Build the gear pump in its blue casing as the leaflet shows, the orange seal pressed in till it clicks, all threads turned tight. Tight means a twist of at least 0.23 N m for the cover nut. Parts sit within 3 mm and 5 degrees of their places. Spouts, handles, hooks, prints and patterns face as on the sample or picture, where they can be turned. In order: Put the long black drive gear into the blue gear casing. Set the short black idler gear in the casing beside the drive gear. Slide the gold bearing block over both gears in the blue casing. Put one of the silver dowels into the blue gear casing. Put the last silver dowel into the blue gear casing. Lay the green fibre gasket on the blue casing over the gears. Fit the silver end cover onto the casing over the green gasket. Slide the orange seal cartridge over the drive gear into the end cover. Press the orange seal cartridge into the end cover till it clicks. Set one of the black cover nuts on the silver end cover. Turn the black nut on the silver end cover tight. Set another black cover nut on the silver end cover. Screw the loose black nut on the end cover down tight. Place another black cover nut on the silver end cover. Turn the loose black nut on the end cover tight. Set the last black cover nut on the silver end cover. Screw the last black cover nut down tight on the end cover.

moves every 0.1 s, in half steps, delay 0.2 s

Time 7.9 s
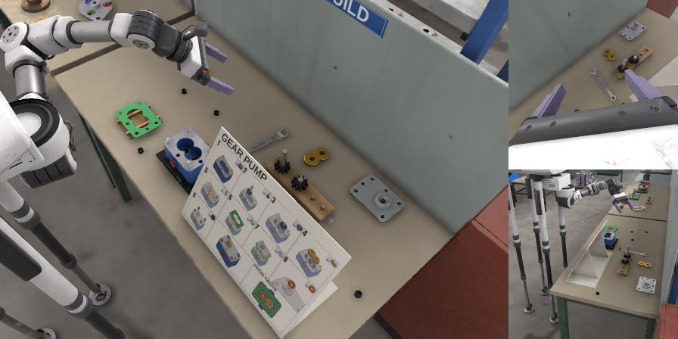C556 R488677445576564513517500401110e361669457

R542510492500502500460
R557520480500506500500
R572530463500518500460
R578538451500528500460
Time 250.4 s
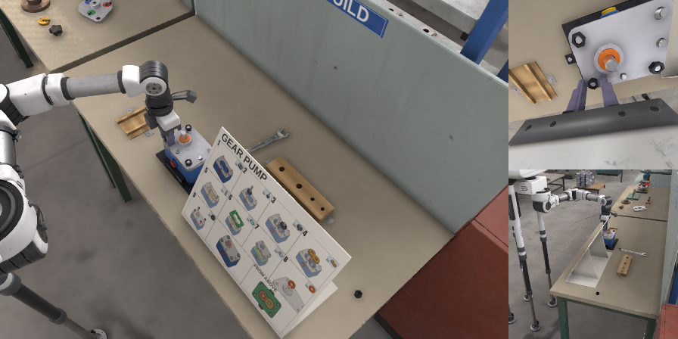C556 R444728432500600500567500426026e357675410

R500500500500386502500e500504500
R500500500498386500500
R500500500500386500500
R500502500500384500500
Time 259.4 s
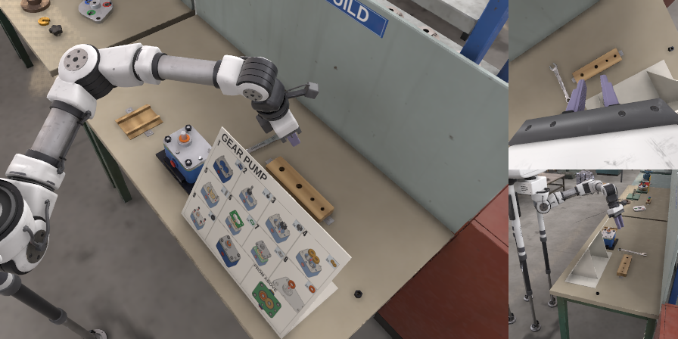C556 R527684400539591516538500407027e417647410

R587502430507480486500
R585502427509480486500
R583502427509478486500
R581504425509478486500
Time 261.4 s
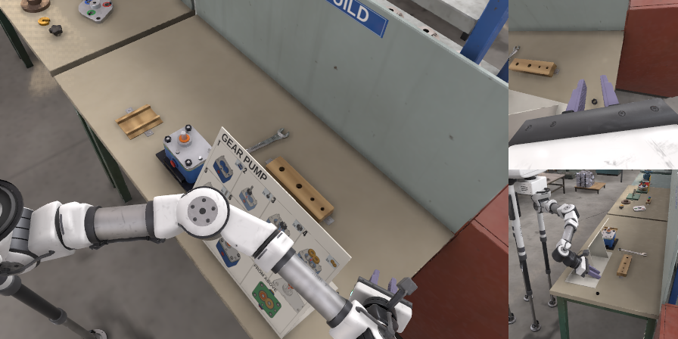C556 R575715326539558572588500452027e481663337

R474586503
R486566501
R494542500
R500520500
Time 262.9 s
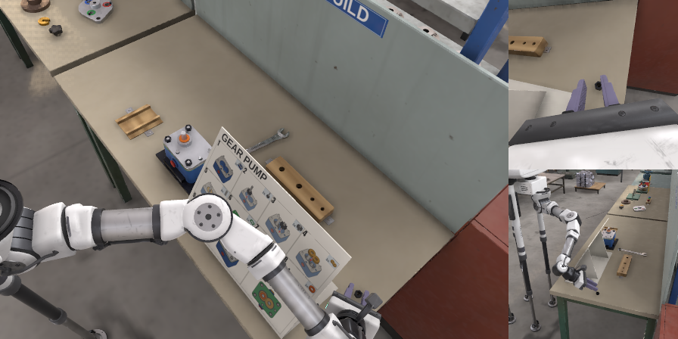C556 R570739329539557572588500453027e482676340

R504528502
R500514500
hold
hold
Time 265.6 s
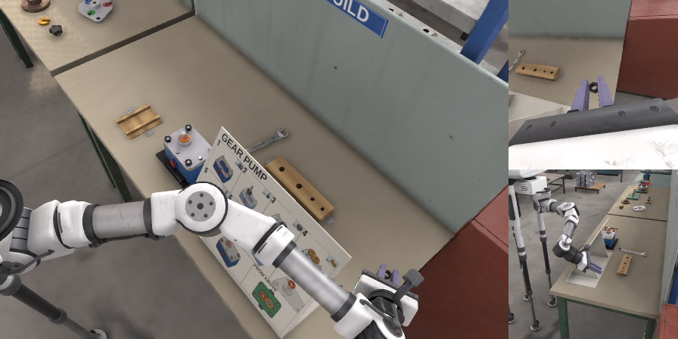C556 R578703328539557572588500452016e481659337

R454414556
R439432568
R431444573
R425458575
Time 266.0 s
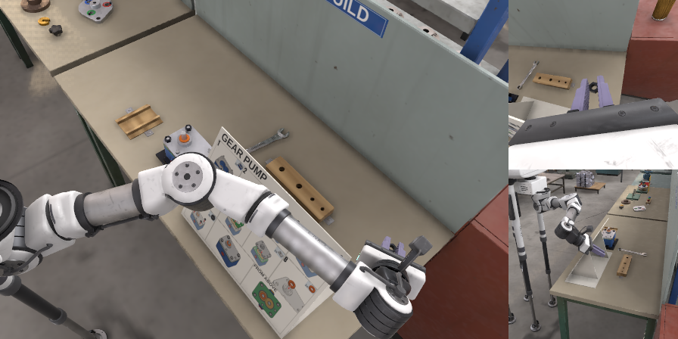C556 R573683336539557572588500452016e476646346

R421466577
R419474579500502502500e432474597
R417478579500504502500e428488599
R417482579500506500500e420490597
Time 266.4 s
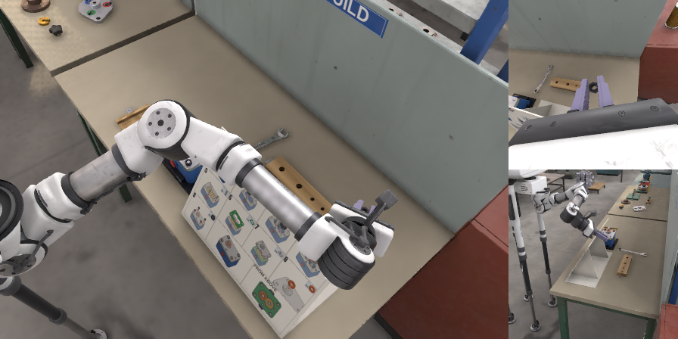C556 R558673351540557572588500452016e465636365

R417486577500508500500e416502595
R417488577500508500500e412516592
R415492577498508500500e402516586
R415496577500510500500
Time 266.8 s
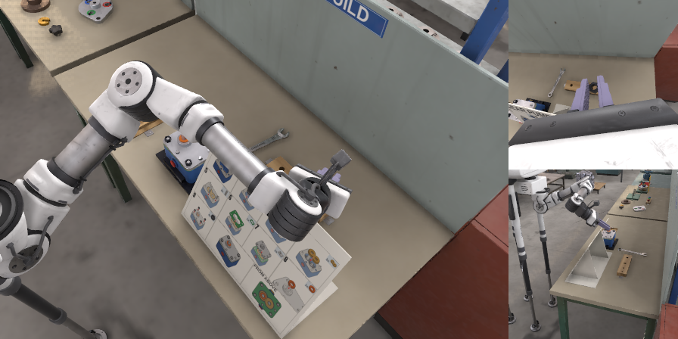C556 R541669366543557570585500448016e449634385

R415498577500510500500
R415500575500510500500
R415502573498508502500
R415504573500508502500
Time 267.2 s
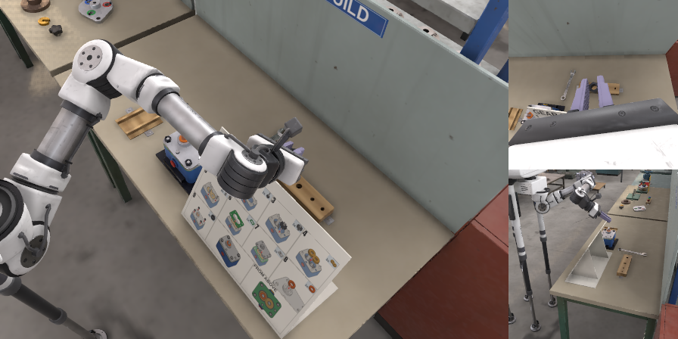C556 R524667382548557567581500442016e427636401

R415506573500510500500
R413510572500510500500
R413514570500510500500
R413518568500510500500
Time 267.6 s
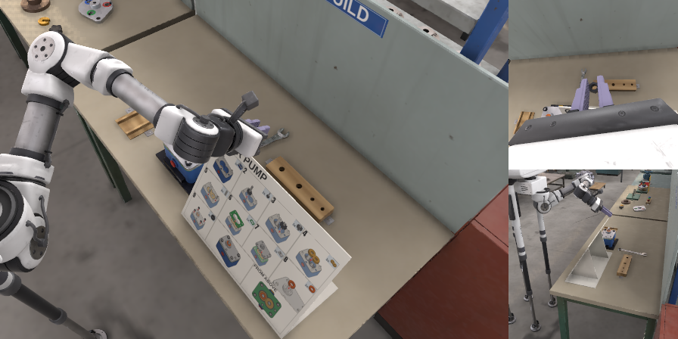C556 R506668396552557563577500437016e402640411

R415524567500510500500
R415532565500508500500
R417542561500508500500
R424560551500510500500
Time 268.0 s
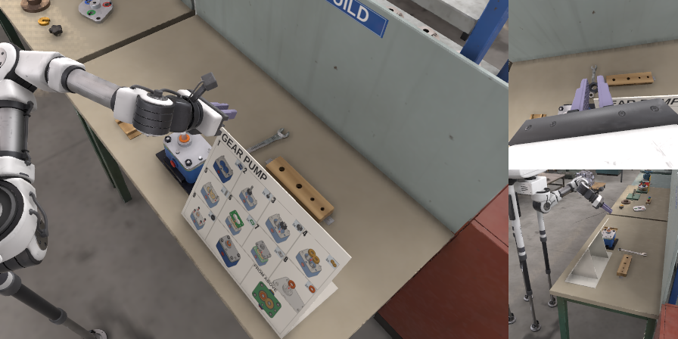C556 R488672411556557559572500431016e374651413

R436576539500510500500
R455592522498510500500e427572467
R476604505498510500500
R492612492500508500500
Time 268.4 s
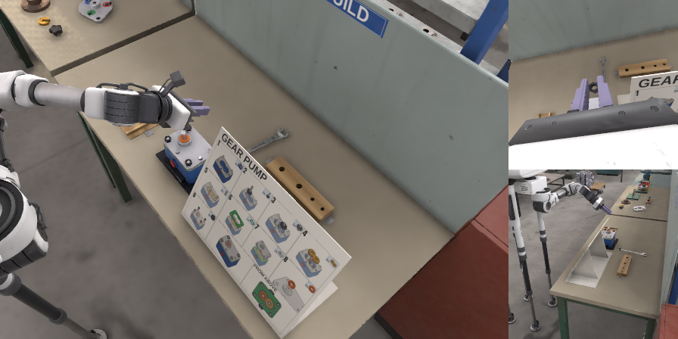C556 R474681421560557556568500427016e350666407

R503612486500506500500
R507602486e500568492
R506590490e502558492
R504566492e502540494
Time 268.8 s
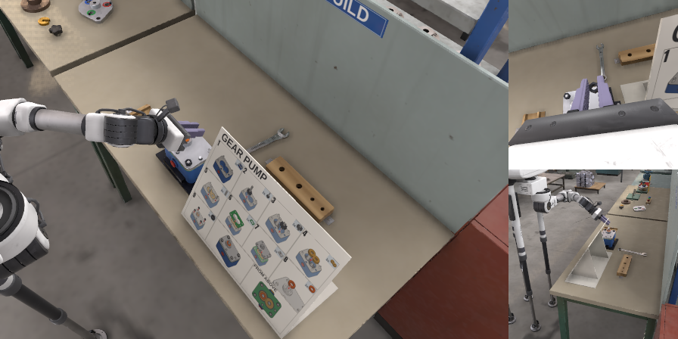C556 R470706421563557552563500423016e343682403

R502544498
R500520500
hold
hold
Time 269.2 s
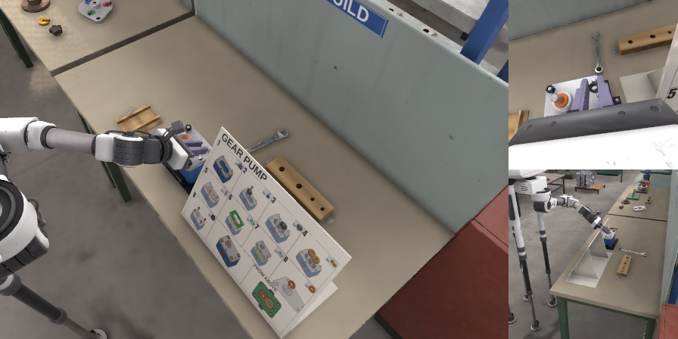C556 R471720420563558551563500422016e344691402

hold
R500500500500502500500
hold
hold
hold
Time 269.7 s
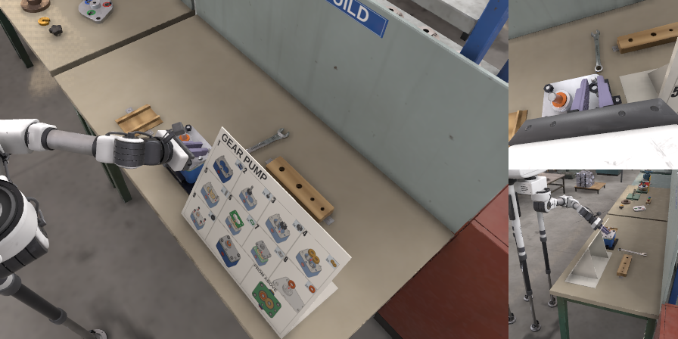C556 R470721420564558551562500422016e344692401

hold
R506502506
R514504511
R517508515
R519508517
R517508517502500500500
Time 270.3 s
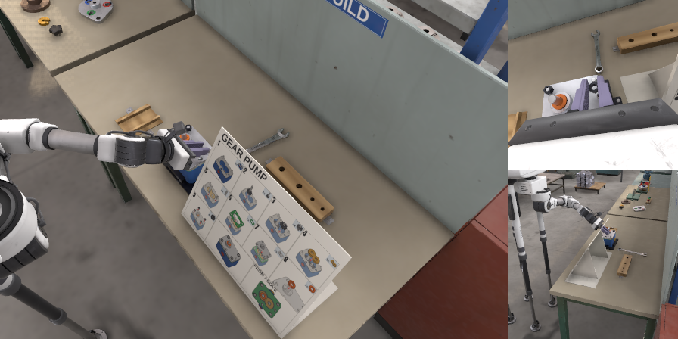C556 R472722421564558551562500422016e345692402

R515508515
R510512508
R506514504
hold
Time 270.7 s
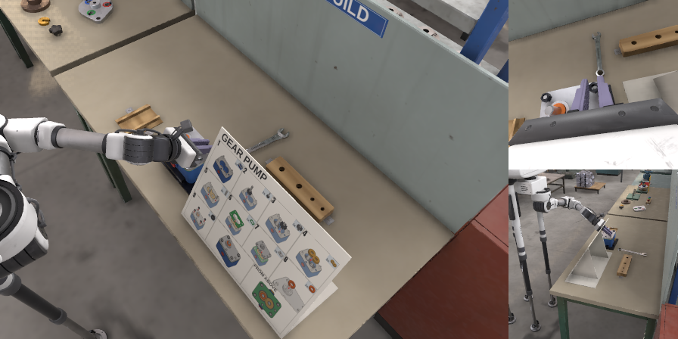C556 R475723424564558551562501422016e348693404

R500504500
hold
hold
R500502500500500500511
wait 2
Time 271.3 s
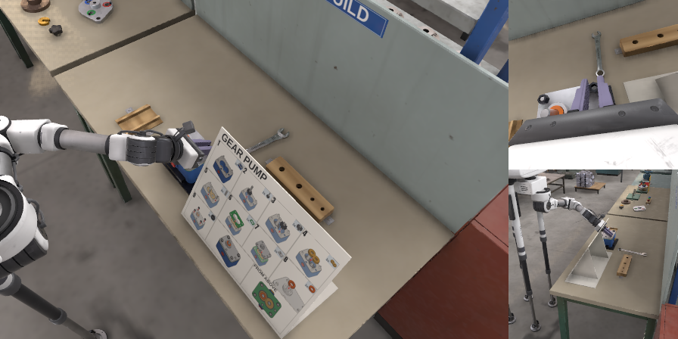C556 R476725424564557551562501422016e349695404

hold
R498500500494500506500
R498502500483500517500
R498500500475502525500e529428529
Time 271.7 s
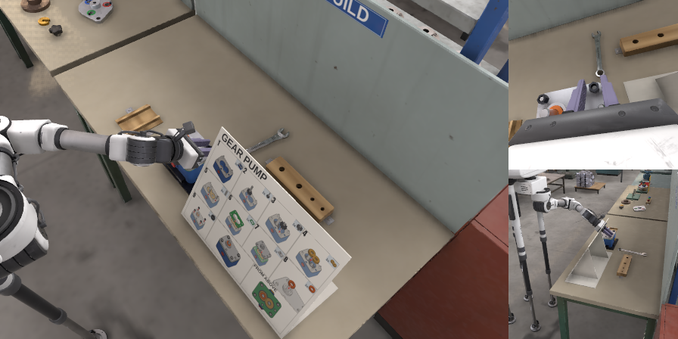C556 R476725424564558551562501422027e349695404

R498500500473502527500
R496500500473502527500
R498502498473502527500
R498500498471502527500
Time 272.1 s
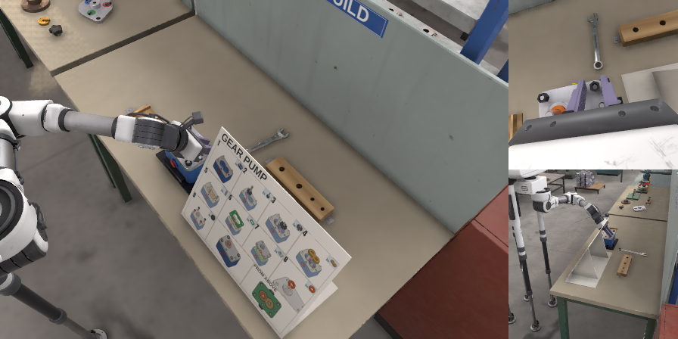C556 R475725424553575540562498421027e354683408

R498502498471502527500
R496502498473504529500
R496504496473504529500
R498504496473502527500
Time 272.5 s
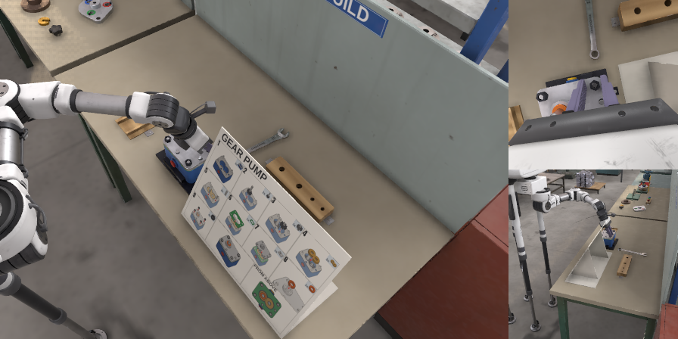C556 R475726424538590522562494421027e361674412

R498506498471502527500
R496506498471502527500
R496506498473502527500
R496504498479482523500
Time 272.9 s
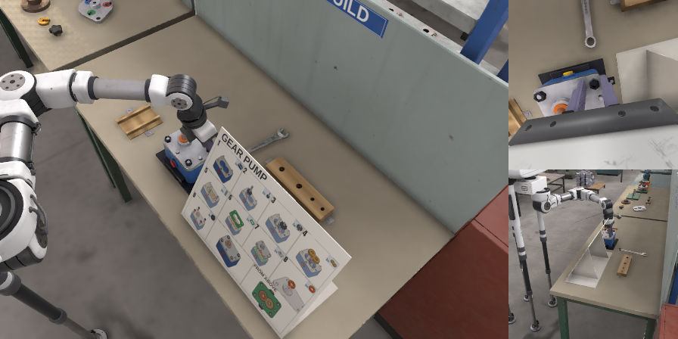C556 R474726423520598503561490422027e371670415

R498502498489444520500
R498500500497414516500
R500498500503402514500
R500500500506400512500
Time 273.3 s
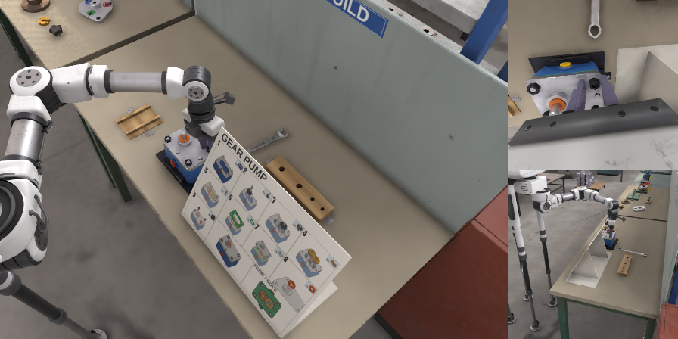C556 R474727423506600493580491441027e380668417

R500500500506402510500
R500502500506402508500
R500500500504400506500
R500500500502400502500
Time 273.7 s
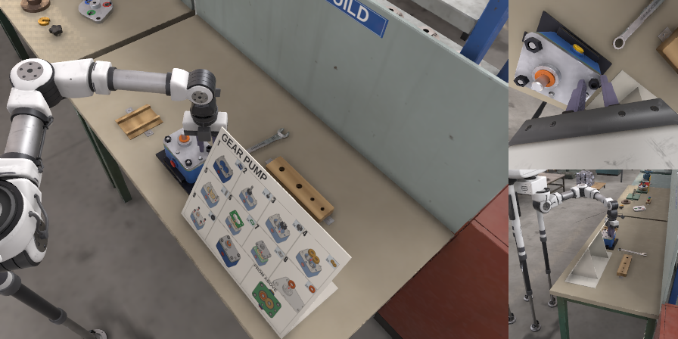C556 R474727423501600499600499505027e383662416

R500500500500400500500
R500500500498402500500e500492498
R500500500498402502500
R500500500500422502500
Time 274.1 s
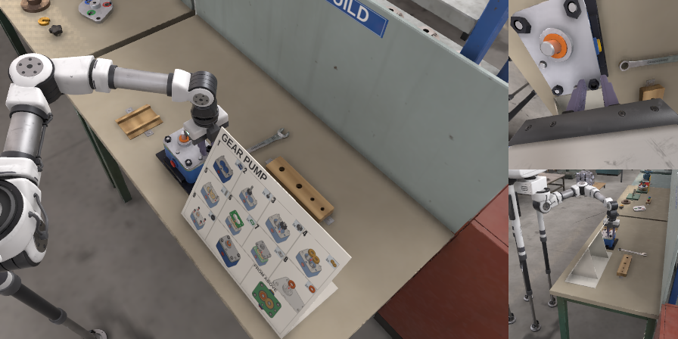C556 R474727423500600500573500569027e384658416

R500500500500458500500
R500500500
hold
hold
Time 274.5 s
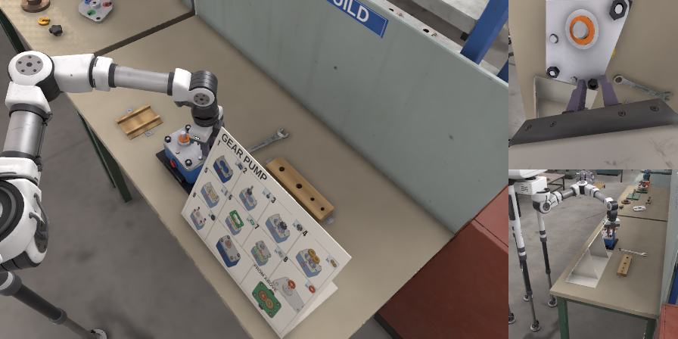C556 R474727423500600500536500593027e385657416

hold
R502498498500500500486
R502496498500506500500
R502496498500542500500
R500498500500582500500
R500498500500606500500
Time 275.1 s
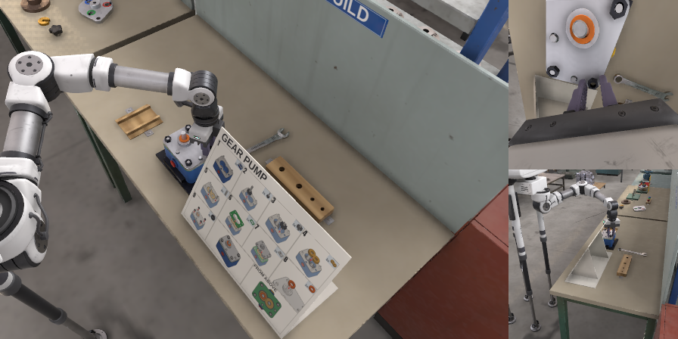C556 R474726423500600500537500593017e385657416

R500498500500610498495
R500498500500610496500
R502498500498610494500e492526504
R502498500496610492500
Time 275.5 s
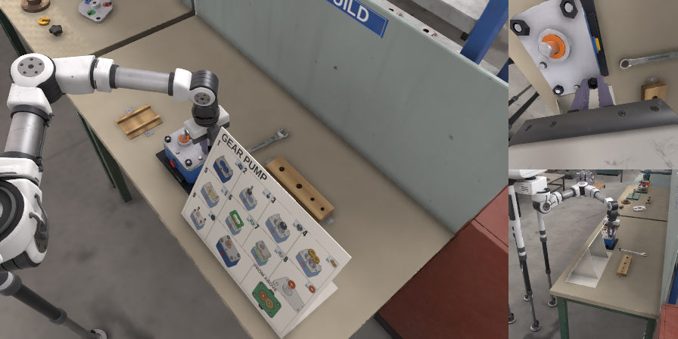C556 R474727423500600500586500551016e385659416

R502498500494610488500
R502498500495610484500
R502498500495610482500
R502498500497608480500
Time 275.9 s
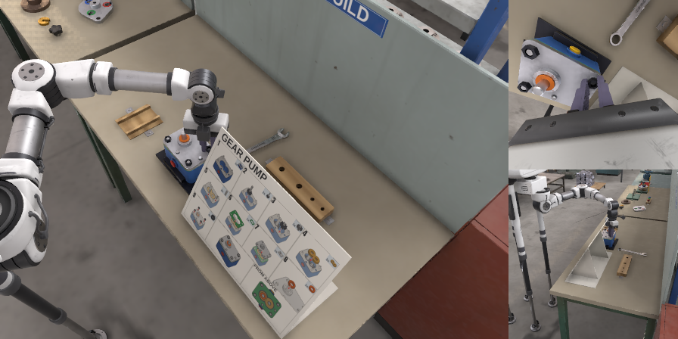C556 R474727423502600496597497476016e383664417

R502498500499608480500
R502498500499608478500
R502498500499608476500
R502498502501608474500
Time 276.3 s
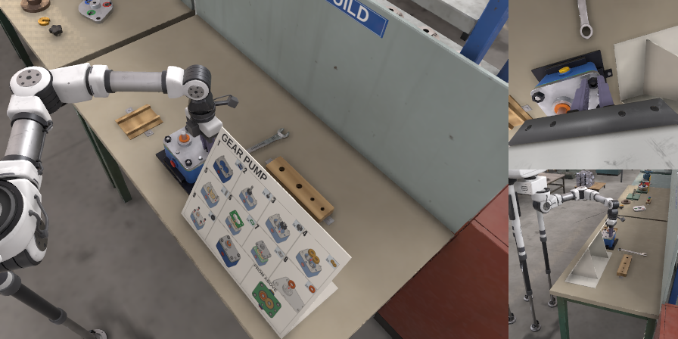C556 R474727423508599490553488416017e380669417

R500498502503608472500
R502498502505608470500
R502498502509606472500
R500498502515606477500
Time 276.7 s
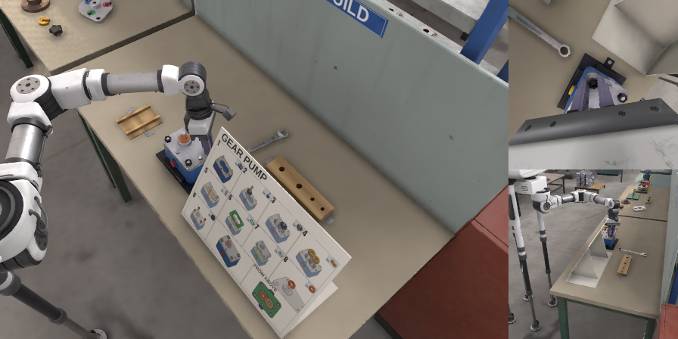C556 R474727422512598484488486402017e378675416

R500500502521606481500
R500500502525606485500
R500500502527606487500e512502502
R500500504525608487500
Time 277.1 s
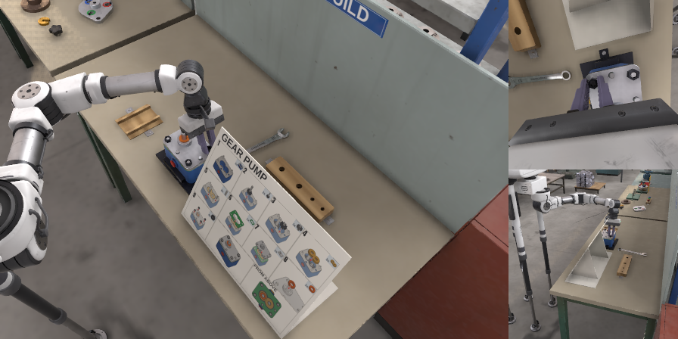C556 R474727422515597480417502445017e377679416

R502500504522608489500
R502500502520608491500
R502500502520608493500
R502500502518610495500
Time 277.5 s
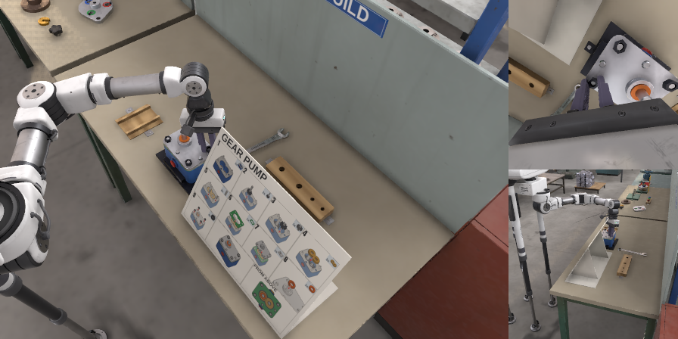C556 R474727422509599486402511518017e380679417

R502502502516602495500
R502502502510566496500
R502502502504528498500
hold
